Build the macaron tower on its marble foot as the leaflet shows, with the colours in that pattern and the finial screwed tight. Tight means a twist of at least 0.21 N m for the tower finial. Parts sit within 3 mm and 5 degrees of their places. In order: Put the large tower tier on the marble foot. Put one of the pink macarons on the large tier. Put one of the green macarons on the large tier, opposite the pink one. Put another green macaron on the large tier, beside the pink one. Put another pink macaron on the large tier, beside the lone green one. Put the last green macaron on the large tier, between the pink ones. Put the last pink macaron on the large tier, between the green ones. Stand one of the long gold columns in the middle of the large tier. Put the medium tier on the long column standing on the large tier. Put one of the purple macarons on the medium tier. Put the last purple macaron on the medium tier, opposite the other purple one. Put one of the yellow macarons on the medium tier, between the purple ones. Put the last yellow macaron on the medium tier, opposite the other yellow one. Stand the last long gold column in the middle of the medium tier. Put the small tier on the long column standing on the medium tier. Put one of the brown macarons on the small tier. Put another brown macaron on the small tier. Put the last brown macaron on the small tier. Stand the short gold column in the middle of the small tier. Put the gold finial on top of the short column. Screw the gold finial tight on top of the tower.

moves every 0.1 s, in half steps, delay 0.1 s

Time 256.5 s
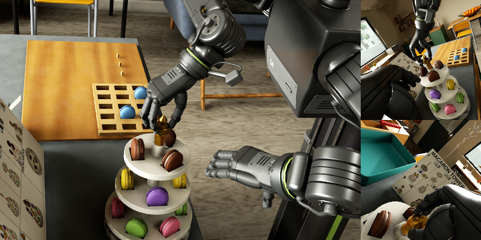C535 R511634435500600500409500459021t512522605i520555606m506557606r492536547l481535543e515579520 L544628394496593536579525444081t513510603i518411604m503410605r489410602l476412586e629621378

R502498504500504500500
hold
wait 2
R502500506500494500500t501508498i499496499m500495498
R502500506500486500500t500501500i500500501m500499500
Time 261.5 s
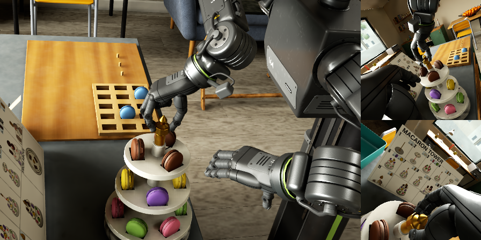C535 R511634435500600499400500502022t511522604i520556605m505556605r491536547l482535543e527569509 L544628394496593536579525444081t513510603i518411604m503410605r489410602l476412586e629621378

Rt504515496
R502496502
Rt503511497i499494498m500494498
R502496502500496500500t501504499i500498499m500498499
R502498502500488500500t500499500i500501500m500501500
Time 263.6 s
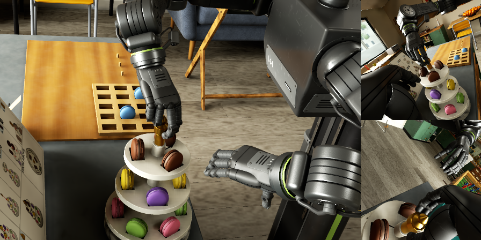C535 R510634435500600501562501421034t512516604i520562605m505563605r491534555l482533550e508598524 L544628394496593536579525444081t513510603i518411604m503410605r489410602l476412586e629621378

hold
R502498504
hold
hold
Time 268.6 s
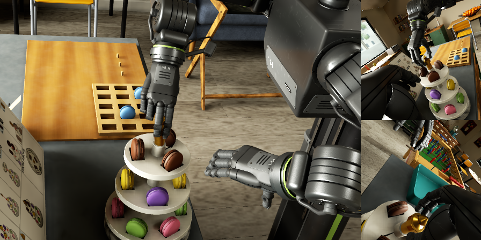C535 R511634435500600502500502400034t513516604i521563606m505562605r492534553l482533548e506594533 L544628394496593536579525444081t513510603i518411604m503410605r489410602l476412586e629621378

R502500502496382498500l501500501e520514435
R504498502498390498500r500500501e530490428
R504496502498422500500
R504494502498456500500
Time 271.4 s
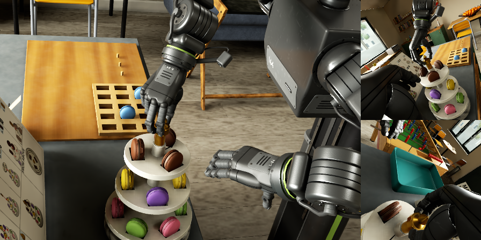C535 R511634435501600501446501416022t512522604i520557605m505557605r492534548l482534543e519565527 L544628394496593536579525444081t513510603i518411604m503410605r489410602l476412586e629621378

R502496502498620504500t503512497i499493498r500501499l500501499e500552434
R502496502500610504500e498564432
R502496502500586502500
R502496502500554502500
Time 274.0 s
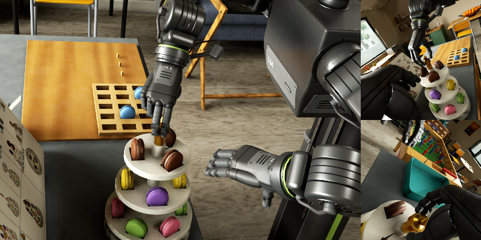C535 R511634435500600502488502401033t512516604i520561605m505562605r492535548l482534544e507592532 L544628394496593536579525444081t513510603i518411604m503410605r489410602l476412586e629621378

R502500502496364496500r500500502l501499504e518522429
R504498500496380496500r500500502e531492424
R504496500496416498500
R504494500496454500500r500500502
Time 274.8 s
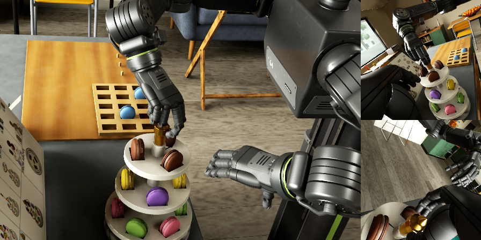C535 R511634435500600500575500433034t512516604i520562605m505563605r492534555l482532550e510597520 L544628394496593536579525444081t513510603i518411604m503410605r489410602l476412586e629621378

Rt500505500i500497500m500496500
hold
Ri500497500m500496500
Rt500499500i500497500m500496500
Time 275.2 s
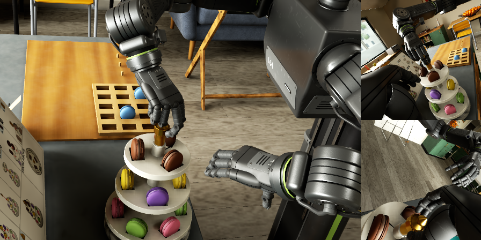C535 R511634435500600500575500433029t512519604i520560605m505560605r492534555l482532550e510597520 L544628394496593536579525444081t513510603i518411604m503410605r489410602l476412586e629621378

Ri500497500m500496500
Ri500497500m500496500
Ri500497500m500501500
Ri500497500
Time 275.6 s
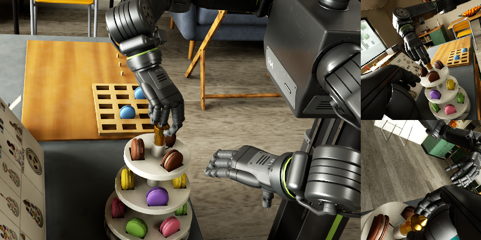C535 R511634435500600500574500433026t512518604i520557605m505557605r492534555l482532550e510597520 L544628394496593536579525444081t513510603i518411604m503410605r489410602l476412586e629621378

Ri500496500
Rt501506499i500499500m500497499
Rt501509498i499498499m500494499r500500498l500500498
Rt501507499m500495499l501500498
R502498502500514500500t500507499i499497499r500500497e498486508
R502498502500542500500t500508499i500495499m499495499l501500498
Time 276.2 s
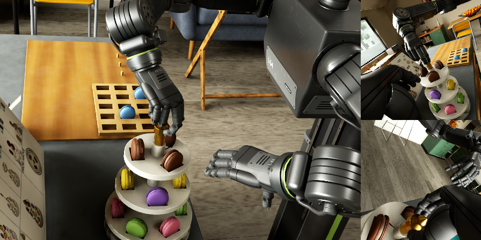C535 R511634435500600500574500433024t513520604i520556605m506556605r492534554l482532549e510597520 L544628394496593536579525444081t513510603i518411604m503410605r489410602l476412586e629621378

R502498502500572500500t500510498m499495498r500500498e487454555
R502500504500600500500t501511498m499494498r500500498l500500498
R502498504498614500500t501512497i499495499m500494498r500500498l500500498
R502498504498622500500t501514497i499494499m500493498r500500498e528376536
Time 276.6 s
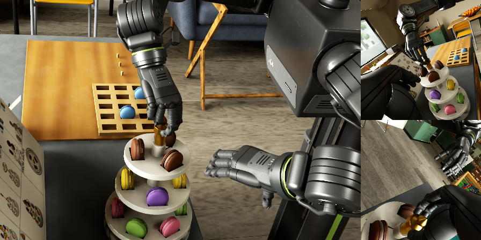C535 R511634435500600501550501413023t512520604i520555605m505556605r492534552l483532547e508591527 L544628394496593536579525444081t513510603i518411604m503410605r489410602l476412586e629621378

R502498504496624500500i498494498r500500498l500500498
R502498504498626500500r500500498l500501498e571362478
R502500504498626500500t502514496e562408464
R502500504498628500500m500492497r499501498e537464456
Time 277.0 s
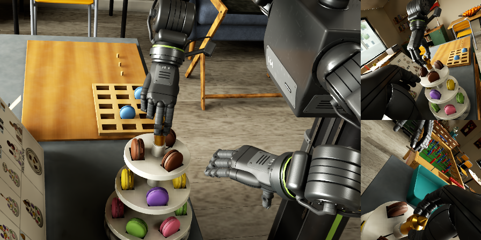C535 R511634435500600501484501401022t512521604i520555605m505556605r492534549l482533544e515571530 L544628394496593536579525444081t513510603i518411604m503410605r489410602l476412586e629621378

R500498504498628502500e511514451
R500498504498630504500e496552440
R502498502498624504500e498562430
R502498502498612502500
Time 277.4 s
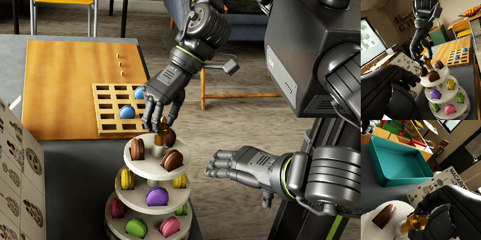C535 R511634435501600501425501434022t513522604i520556605m505556605r491535548l482533544e519568523 L544628394496593536579525444081t513510603i518411604m503410605r489410602l476412586e629621378

R502498504500586502500e526518437
R504498504500554502500
Rt501511498i500494499m500493498r500501499l500501499
Rt500508498i500496499m500494498
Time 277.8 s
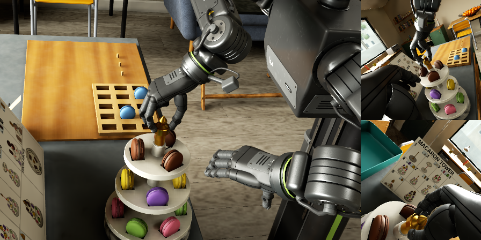C535 R510634435500600500402500481022t513521604i520555605m505556605r491535548l482533543e521573514 L544628394496593536579525444081t513510603i518411604m503410605r489410602l476412586e629621378

Rt501509498i500495499
Rt501509498r500501500l500501500
Rt501507498i499496499m499495498
R504498504500496500500t500502500i499499500m500498500
R502498504500488500500t500499500i500501500m500501500r500499500l500499500
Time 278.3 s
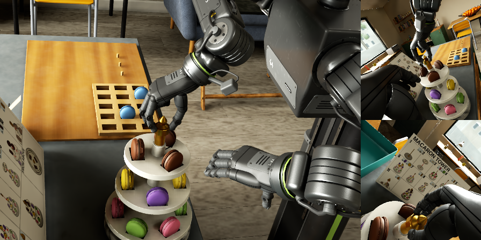C535 R510634435499600500401499485023t512521604i521555605m506556605r491536547l482535543e522573513 L544628394496593536579525444081t513510603i518411604m503410605r489410602l476412586e629621378

R502498504500464498500t500498500i500501500
R502500504500438498500t500498500i500502500m500502500e461524546
R502500502500412498500t500498500i500502500m500502500e446544565
R502500502500396500500t500496500i500504500m500504500e438566574
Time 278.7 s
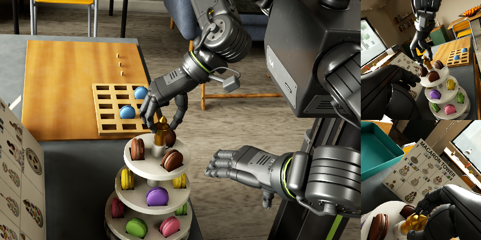C535 R511634435500600500405500470027t512519604i521558605m506558606r492535547l481534543e519573516 L544628394496593536579525444081t513510603i518411604m503410605r489410602l476412586e629621378

R502498504498386500500t500498500
R502498504498382500500i500502500
R500498504498380500500i500501500m500502500r500500503l501500501
R500498504498380500500i500501500r500499503l501499504
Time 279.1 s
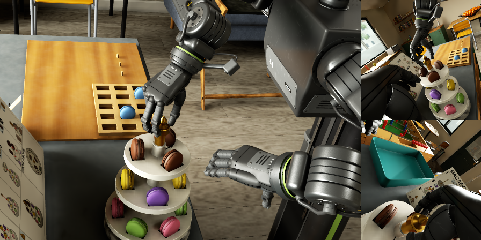C535 R511634435500600501438501421033t512516604i521561605m506562606r492535547l481534543e510583528 L544628394496593536579525444081t513510603i518411604m503410605r489410602l476412586e629621378

R500498502496380500500r500499506
R500498502496380500500e488570497
R500498502496378498500m500499499l500500503
R500500502498380498500i499500500r500500502e509544448
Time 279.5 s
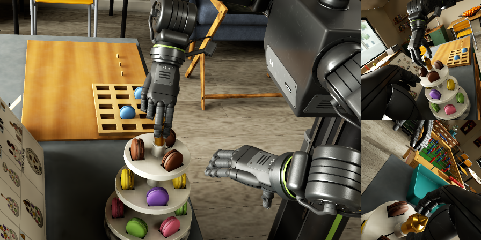C535 R511634435500600501500501400034t512516604i521562605m506563606r492534552l482533546e506594533 L544628394496593536579525444081t513510603i518411604m503410605r489410602l476412586e629621378

R502500502498382498500r500500502l500500502e520514435
R504498500496390498500e529488424
R504496500496422500500l500500501
R504494502496456500500r500500501
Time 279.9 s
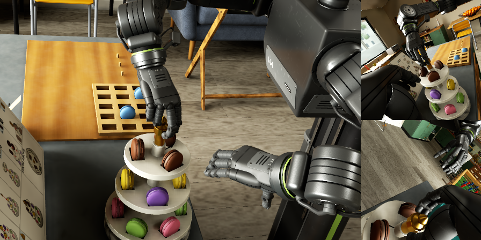C535 R510635435500600501560501420033t512516604i520562605m506562605r492534555l482533549e508598524 L544628394496593536579525444081t513510603i518411604m503410605r489410602l476412586e629621378

hold
hold
hold
R502500502
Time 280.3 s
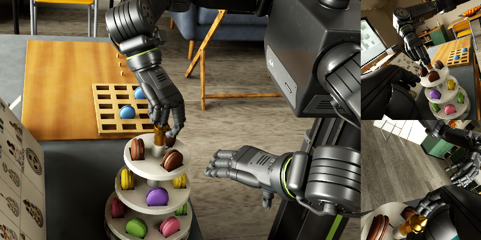C535 R511634435501600500574499433033t512516604i520562605m506562605r492534556l482533549e510597520 L544628394496593536579525444081t513510603i518411604m503410605r489410602l476412586e629621378

Rt500505500i500495500m500496500
hold
Ri500495500m500496500
Rt500499500i500495500m500496500
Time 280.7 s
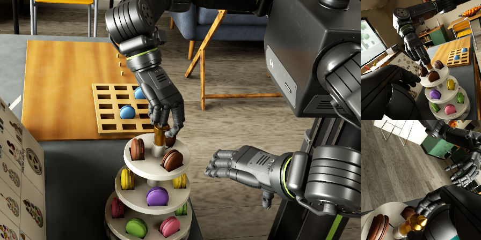C535 R511634435501600500574499433028t512519604i520559605m506559605r492534556l482533549e510597520 L544628394496593536579525444081t513510603i518411604m503410605r489410602l476412586e629621378

Ri500495500m500496500
Ri500499500m500496500
Rt501505499i500498499m500499499
Rt501510499i499496499m499498499r500500498l501500498
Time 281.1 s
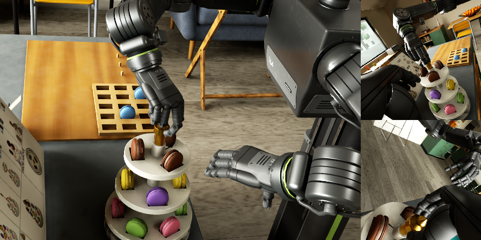C535 R511634435501600500574499433026t512518604i520556606m506556605r492534556l482533549e510597520 L544628394496593536579525444081t513510603i518411604m503410605r489410602l476412586e629621378

R500498504500514500500t501512498i499495499m499497499
R502498504500540500500t501510498i499495498r500500497e490478533
R502498502500572502500t501510498i499493498m500494498l500500498
R502498502500600502500r500500498
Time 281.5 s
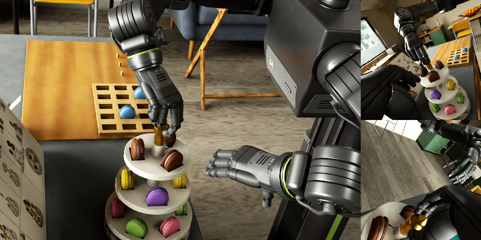C535 R511634435500600500566500425023t513521604i520556605m505557605r492534553l482533548e509596522 L544628394496593536579525444081t513510603i518411604m503410605r489410602l476412586e629621378

R502498504500616500500t500511498i499492499m500493498r500500498l500500498e503410558
R502498504498624500500t500513497i499492498m500493498r500500498
R502498504496626500500t501515496i499491497r500500498l501501498
R502498504496626500500r500500498e569362480
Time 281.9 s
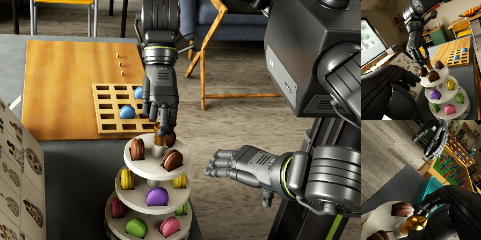C535 R511634435499600501509502400022t512521604i520555606m505556605r492533551l482533546e509584531 L544628394496593536579525444081t513510603i518411604m503410605r489410602l476412586e629621378

R502498506498626500500i499492498r500500498l500501498e560404463
R502498504498626500500m500492497r500501498e537462456
R502498504498628502500e511514449
R500498504498628504500e498552438
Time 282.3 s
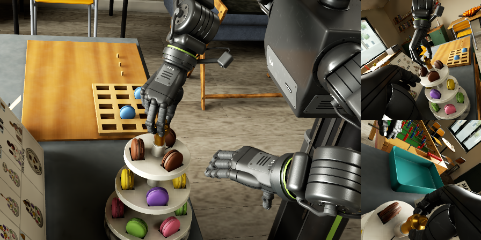C535 R511634435501600502444502417022t511522604i520555606m506557605r492534549l482534543e518567528 L544628394496593536579525444081t513510603i518411604m503410605r489410602l476412586e629621378

R502498504498622504500
R502498504498612504500i498491497m499491497r500501499l500501499
R504496504500588504500
R504498504500554502500
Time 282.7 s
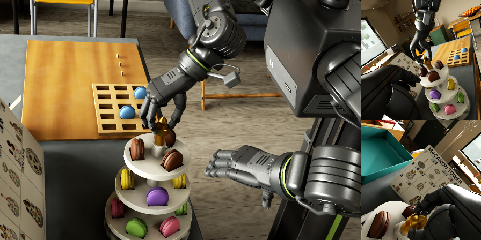C535 R510634435501600500405500469022t512521604i520555605m506556605r492535548l482535543e519572518 L544628394496593536579525444081t513510603i518411604m503410605r489410602l476412586e629621378

hold
Rr499501499
hold
hold
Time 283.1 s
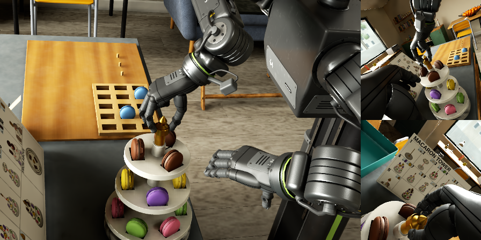C535 R510634435500600500401500485022t513521604i520555605m505556605r492536547l482535542e521573513 L544628394496593536579525444081t513510603i518411604m503410605r489410602l476412586e629621378

R504498502500496500500t501510498i499493499m500494498
R504498502500488500500t500504499i500498499m500498499
R504498502500464500500t500499500i500501500m500501500
R502498504500438500500t500499500i500501500m500501500e463524544
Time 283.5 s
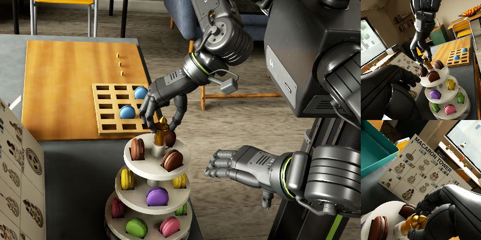C535 R510634435500600500402500481023t513521604i520556606m505557605r491536547l482535542e521573513 L544628394496593536579525444081t513510603i518411604m503410605r489410602l476412586e629621378

R502498502500412500500t500498500i500502500m500502500e446544565
R502498504500394500500t500497500i500502500m500502500e437564576
R500500504500386500500t500495500i500505500m500504500r500500501l500500501
R500500504498382500500m500504500r500499503l501498502
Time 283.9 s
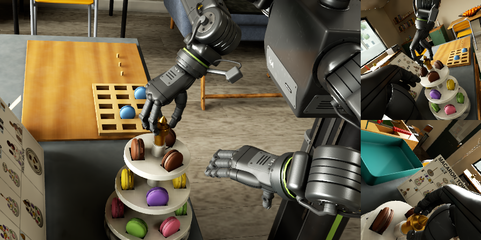C535 R511634435500600501421501439028t513518604i520559606m505560605r491536547l482535542e514578522 L544628394496593536579525444081t513510603i518411604m503410605r489410602l476412586e629621378

R500498504498380500500t500498500l500499503
R502498502498378500500m500501500r500499505l501498505
R500498502496378500500l500499504
R500498502496380498500e488572497
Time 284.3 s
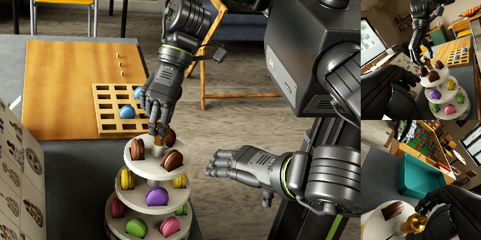C535 R511634435500600502476502403035t513515604i520562606m505563605r491534551l482533546e508588532 L544628394496593536579525444081t513510603i518411604m503410605r489410602l476412586e629621378

R498498502496380498500r500500502
R500498502498380498500l500500501e509546448
R504500502498382498500r500500502l500500501e520514435
R504498502496390498500l500500501e528484426
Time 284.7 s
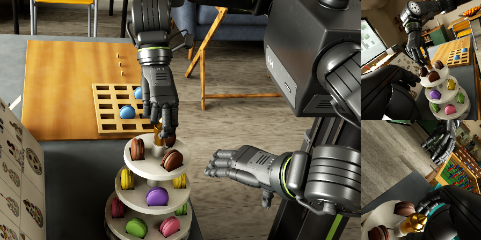C535 R510634435500600501540501408035t513516604i520562606m505563605r491534554l482533548e506599530 L544628394496593536579525444081t513510603i518411604m503410605r489410602l476412586e629621378

R504498502496422500500l501500501
R502494502496456500500r500499501
hold
hold
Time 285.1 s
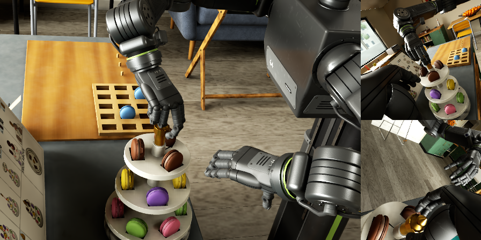C535 R511634435501600500574499432035t513516604i520562606m505563605r491534555l482533550e510597521 L544628394496593536579525444081t513510603i518411604m503410605r489410602l476412586e629621378

hold
hold
Rt500505500i500493500m500495500
hold
Ri499493500m500495500
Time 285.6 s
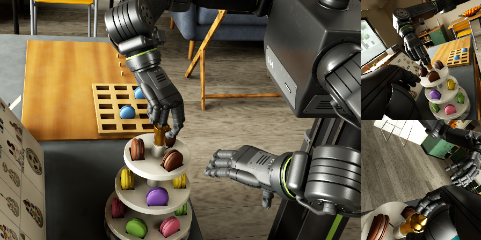C535 R510634435501600500574499433033t513516604i520561606m505562605r491533556l482533550e510597520 L544628394496593536579525444081t513510603i518411604m503410605r489410602l476412586e629621378

Rt500504500i499497499m500495500
Rt500499500i499499499m500495500
Rt500502499i500496499m500499499
Rt500507498i499493498m500497498r500500499l500500499
Rt501513497i499491498m500495497r500500497l500500498
R502498504500514500500t501510498i499493498m500495498
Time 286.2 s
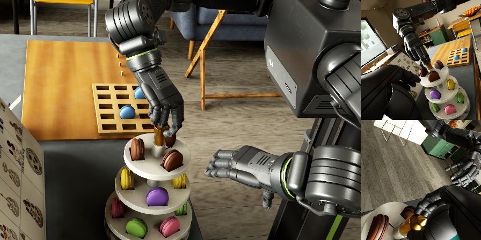C535 R511634435501600500574499433025t513520604i520556605m505557605r491533555l482533549e510597520 L544628394496593536579525444081t513510603i518411604m503410605r489410602l476412586e629621378

R502498502500542502500t501510498i499492499l501500498
R502498504500572502500r500500498l501500498e485462557
R502498504500596500500t501511498r500500498
R502498504498612500500t502513497i499492497m499495498r500500498l500500498
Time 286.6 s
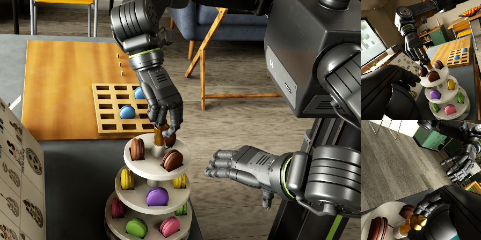C535 R511634435500600500562501421023t512520604i520556606m506557605r492533552l483533547e509595524 L544628394496593536579525444081t513510603i518411604m503410605r489410602l476412586e629621378

R502498504498618500500t503514497i498490497m499494498r500500498l500500498e520388537
R502498504496620500500r500500498
R504498504496622500500r500501498l500501498
R504498504498622500500r500501498e568388464
